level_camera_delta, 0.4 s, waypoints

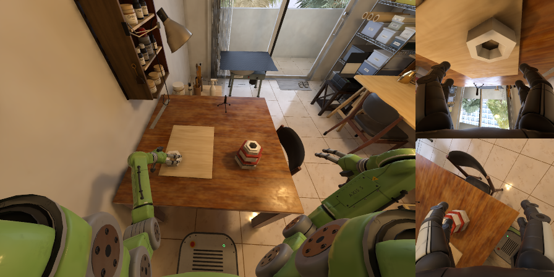R 531 534 271, 17 88 44, 45 33 -83, 126, tips 18 -74 147, 18 74 147, -18 74 147, -18 -74 147. L -240 745 472, 32 74 59, -89 1 46, 125, tips 19 70 146, 18 -70 147, -18 -70 147, -18 71 147. Base. Camera 861, 0 78 63, 100 0 0

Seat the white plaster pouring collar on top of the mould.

R500500501500500500500i500500500m500500500 L487528497504496500500t500500500i500500500m500500500r500500500 B500500500
